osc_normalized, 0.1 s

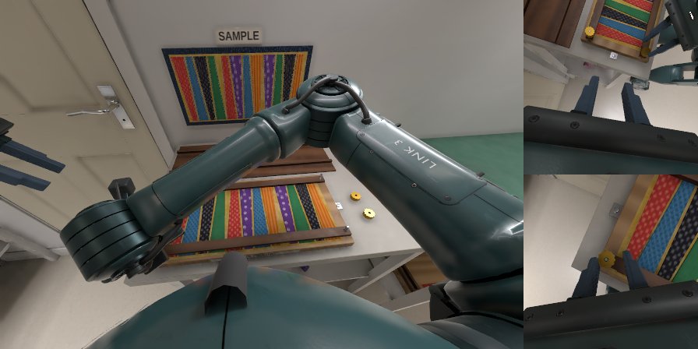R 290 183 61, 38 28 -88, 58 -82 0, 35. L 384 342 193, 3 -57 -82, -100 -6 0, 35. Base. Head -8 45. Camera 110 -11 415, 70 -10 -71, -14 -99 0

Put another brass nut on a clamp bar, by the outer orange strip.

[0.016, -0.144, 0.010, -0.006, 0.034, -0.026, 0.36, 0.000, 0.000, 0.000, 0.000, 0.000, 0.000, 0.36, 0.000, 0.000, 0.000, 0.000, 0.000]
